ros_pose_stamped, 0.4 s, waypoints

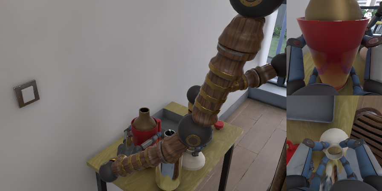R 392 130 118, 0 0 -100, -95 32 0, 52, tips 0 -35 177, 37 0 178, 0 36 178, -34 0 177. L 534 301 111, 51 -84 -18, -54 -48 69, 165, tips 0 93 180, 90 -5 180, 6 -91 180, -88 6 180. Base. Camera -392 788 981, 77 -40 -50, -47 -88 -1
right_pose: {position: {x: 0.3917, y: 0.1298, z: 0.1179}, orientation: {x: 0.585, y: -0.811, z: -0.001, w: 0.001}}
right_gripper: {position: 0.0518}
right_thumb: {thumb_x: 0.0000, thumb_y: -0.0352, thumb_z: 0.1775}
right_index: {index_x: 0.0371, index_y: -0.0004, index_z: 0.1777}
right_middle: {middle_x: 0.0005, middle_y: 0.0361, middle_z: 0.1780}
right_ring: {ring_x: -0.0343, ring_y: 0.0000, ring_z: 0.1774}
left_pose: {position: {x: 0.5341, y: 0.3008, z: 0.1114}, orientation: {x: 0.764, y: -0.092, z: 0.396, w: 0.502}}
left_gripper: {position: 0.1652}
left_thumb: {thumb_x: 0.0000, thumb_y: 0.0934, thumb_z: 0.1795}
left_index: {index_x: 0.0901, index_y: -0.0053, index_z: 0.1795}
left_middle: {middle_x: 0.0060, middle_y: -0.0915, middle_z: 0.1795}
left_ring: {ring_x: -0.0881, ring_y: 0.0055, ring_z: 0.1797}
base: {forward: 0.0000, left: 0.0000, turn_left: 0.000}

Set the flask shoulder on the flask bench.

right_pose: {position: {x: 0.3899, y: 0.1255, z: 0.0781}, orientation: {x: 0.585, y: -0.811, z: -0.001, w: -0.001}}
right_gripper: {position: 0.0399}
right_thumb: {thumb_x: 0.0000, thumb_y: -0.0364, thumb_z: 0.1776}
right_index: {index_x: 0.0382, index_y: -0.0003, index_z: 0.1778}
right_middle: {middle_x: 0.0003, middle_y: 0.0372, middle_z: 0.1781}
right_ring: {ring_x: -0.0355, ring_y: -0.0001, ring_z: 0.1775}
left_pose: {position: {x: 0.5346, y: 0.3008, z: 0.1105}, orientation: {x: 0.760, y: -0.092, z: 0.397, w: 0.506}}
left_gripper: {position: 0.1503}
left_thumb: {thumb_x: 0.0040, thumb_y: 0.0603, thumb_z: 0.1806}
left_index: {index_x: 0.0382, index_y: 0.0267, index_z: 0.1715}
left_middle: {middle_x: -0.0269, middle_y: -0.0386, middle_z: 0.1725}
left_ring: {ring_x: -0.0391, ring_y: -0.0275, ring_z: 0.1717}
